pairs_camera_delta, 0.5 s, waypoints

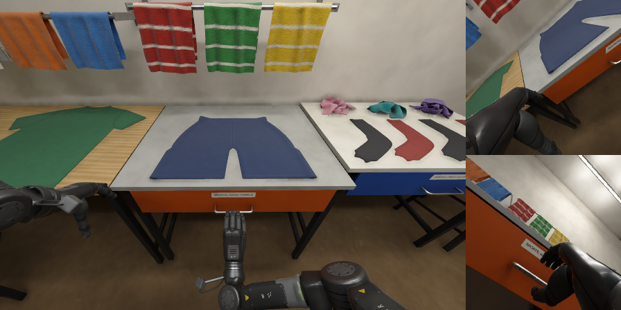R -11 246 637, 1 -37 93, 0 -93 -37, 50, tips 15 14 124, 21 80 125, 4 79 125, -12 80 122, -28 81 109. L -370 160 473, 0 77 64, 0 64 -77, 96, tips 15 12 123, 21 -106 124, 4 -106 125, -13 -107 122, -28 -104 102. Base. Head 0 32. Camera 654, 0 -76 -64

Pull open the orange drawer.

R: position x=+1 y=-22 z=+43 rotation rx=-0.1 ry=-0.1 rz=+0.0 grip=+1 thumb thumb_x=+0 thumb_y=+0 thumb_z=+0 index index_x=+0 index_y=+0 index_z=+0 middle middle_x=+0 middle_y=+0 middle_z=+0 ring ring_x=+0 ring_y=+0 ring_z=+0 | L: position x=+0 y=+0 z=+0 | base forward=+0 left=+0 turn_left=+0.0
